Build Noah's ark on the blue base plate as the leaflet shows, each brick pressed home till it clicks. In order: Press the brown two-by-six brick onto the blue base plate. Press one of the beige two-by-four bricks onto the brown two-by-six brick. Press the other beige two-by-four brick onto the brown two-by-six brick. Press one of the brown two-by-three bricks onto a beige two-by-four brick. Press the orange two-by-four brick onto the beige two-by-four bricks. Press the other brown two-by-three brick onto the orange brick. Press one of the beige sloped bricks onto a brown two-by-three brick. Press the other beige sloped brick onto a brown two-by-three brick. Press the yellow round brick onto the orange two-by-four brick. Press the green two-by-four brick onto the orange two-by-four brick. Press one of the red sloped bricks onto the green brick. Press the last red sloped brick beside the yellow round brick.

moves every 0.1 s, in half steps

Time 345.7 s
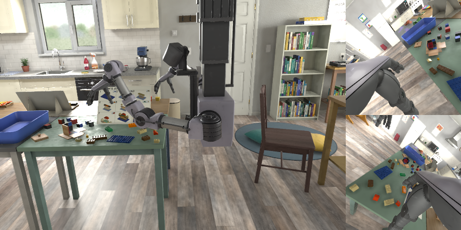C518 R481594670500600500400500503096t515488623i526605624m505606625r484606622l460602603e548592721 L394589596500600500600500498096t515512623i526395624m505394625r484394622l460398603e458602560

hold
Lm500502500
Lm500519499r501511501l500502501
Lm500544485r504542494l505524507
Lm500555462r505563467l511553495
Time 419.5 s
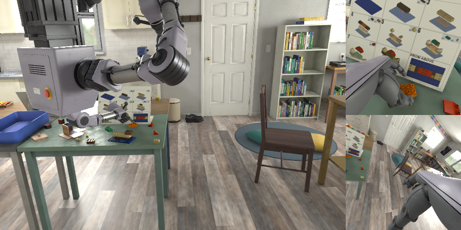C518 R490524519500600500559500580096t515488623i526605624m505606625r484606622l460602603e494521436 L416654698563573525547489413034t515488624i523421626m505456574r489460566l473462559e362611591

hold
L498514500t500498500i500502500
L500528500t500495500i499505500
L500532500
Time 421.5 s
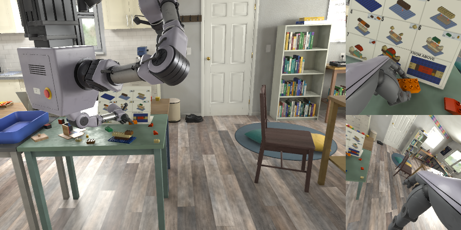C518 R490524519500600500559500580096t515488623i526605624m505606625r484606622l460602603e494521436 L416654697564573524546489412015t514477624i522436625m505456568r489460560l473462554e361612591

L494444464500512500500
L491448446500518500500m500500497r500499498l500499498
L488458429500526500500
L486470416500530500500
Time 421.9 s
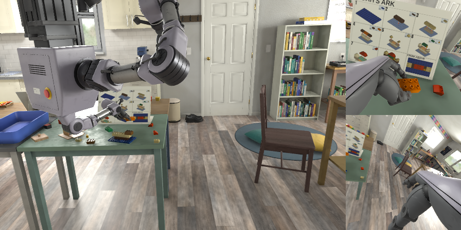C518 R490524519500600500559500580096t515488623i526605624m505606625r484606622l460602603e494521436 L414645686566573516535489407016t514477624i522436625m505456565r488459557l473461552e355616582

L485478410500532498500m500499498r500499499l500499499
L485484406498534498500
L483488406498536500500
L485494406500534500500
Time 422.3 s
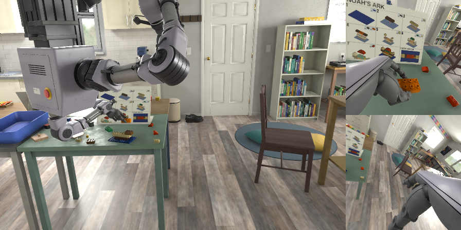C518 R490524519500600500559500580096t515488623i526605624m505606625r484606622l460602603e494521436 L410641663568573498509489401016t514477624i522436625m505455563r488458556l472460551e345620569

L486502404500534500500
L485508406498534500500
L487514419498530500500
L490520436500524498500r500499499l500499499
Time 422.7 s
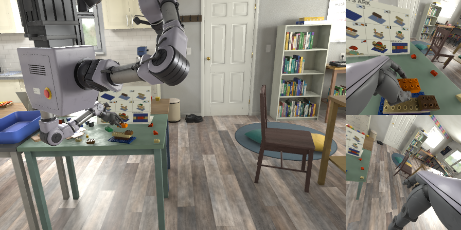C518 R490524519500600500559500580096t515488623i526605624m505606625r484606622l460602603e494521436 L407643644566574483487489401016t514477624i522436625m505455563r488458556l472460551e336621558

L493524454500518498500
L494524473498512500500
L498520488
L501516496
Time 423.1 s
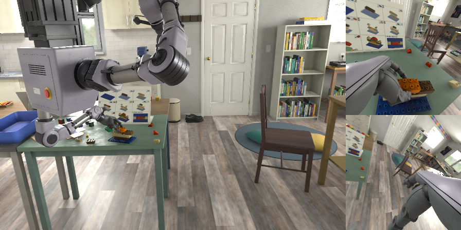C518 R490524519500600500559500580096t515488623i526605624m505606625r484606622l460602603e494521436 L406647639565573478480489403016t514477624i522436625m505455563r488457556l472459551e332621554

L500508500
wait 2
L500500500
hold
L502504500498498502500
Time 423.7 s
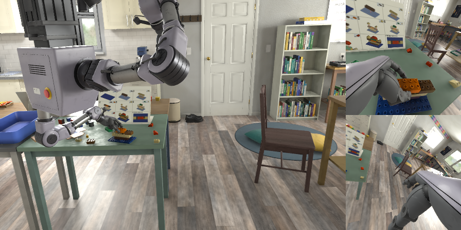C518 R490524519500600500559500580096t515488623i526605624m505606625r484606622l460602603e494521436 L406648639565573478480488403016t514477624i522436625m505455563r488457556l472459551e332621554

L504508499494498501500
L504512499496498501500
L500512500
L500508500
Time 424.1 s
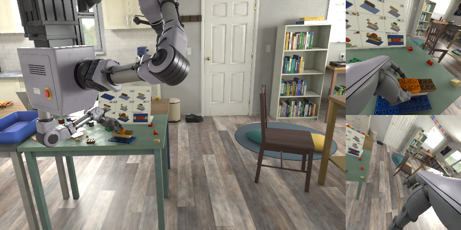C518 R490524519500600500559500580096t515488623i526605624m505606625r484606622l460602603e494521436 L407650639564573477481486403016t514477624i522436625m505455563r488457556l472459551e333621554

hold
hold
L498510498500498500500t503483496i499515495r500500501l500501501
L496514497498496500500t504471491i498526489m500500501
L497518495t505461484i497535482
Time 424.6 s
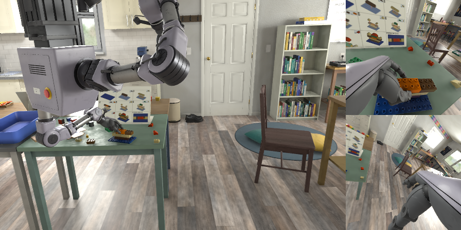C518 R490524519500600500559500580096t515488623i526605624m505606625r484606622l460602603e494521436 L407650639565572478482486403016t515477624i522437625m505455563r488457556l472460551e333621553

L495522493t505461484i497535481
L495528491497500504500m500500499
L495530491i497535481r500500499
Lt504462485i497536481l500499499
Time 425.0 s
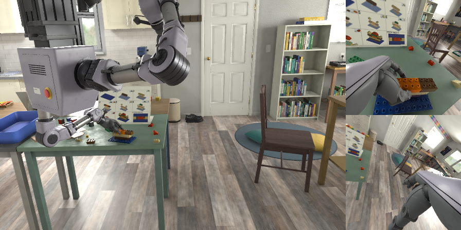C518 R490524520500600500559500580096t515488623i526605624m505606625r484606622l460602603e494521436 L407651639566572478483486403015t515476624i522437625m505455563r488457556l472460551e332621553

L495524491
L497512493
L499500496499500504500
L500498498
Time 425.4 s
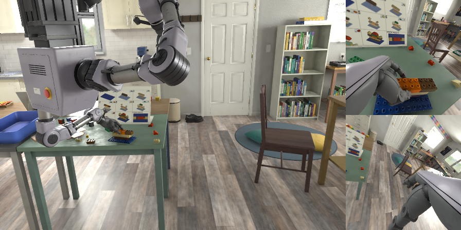C518 R490524520500600500559500580096t515488623i526605624m505606625r484606622l460602603e494521436 L407651639565573477483485403015t514476624i522437625m505455563r488457556l472459551e333621553

L500500498
hold
hold
Lt503480495i498520493
L500500500t500501500i500501500
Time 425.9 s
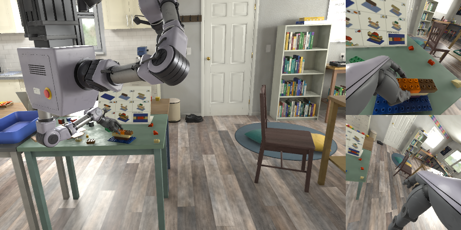C518 R490524519500600500559500580096t515488623i526605624m505606625r484606622l460602603e494521436 L407651639564573477483485403014t513476624i522437625m505455563r488457556l472459551e333621553

L500498500i500499500
L500496500
L500490500t500500499i500500499
L500484500i500500499
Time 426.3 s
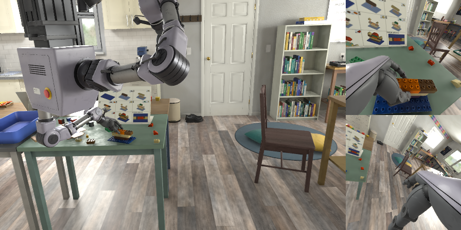C518 R490524519500600500559500580096t515488623i526605624m505606625r484606622l460602603e494521436 L407650638564573477483485403018t512478624i522434626m505455563r488457556l472459551e333621553

L494478499t501504500i501496500m500500501r500500501
L487472496502496500500t502507500i501491500m500501505r500502505l500502504
L467470492502492500500t502508501i501488500m500502507r500503506l501503505
L447474487502490502500t502507500i501489500m500502508r500503507l501502506
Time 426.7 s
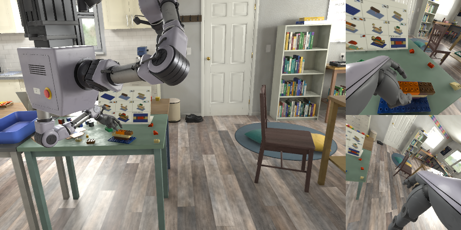C518 R490523519500600500559500580096t515488623i526605624m505606625r484606622l460602603e494521436 L403644638565573480486486402027t514484624i523426625m505456567r488459560l473461554e330621552

L424484483502486502500i501494500m500500506r500501505l500501505
L409496477502482502500t500501500m500499504r500500504
L399510473501480504500l500500502
L401518475503480505500l500500501
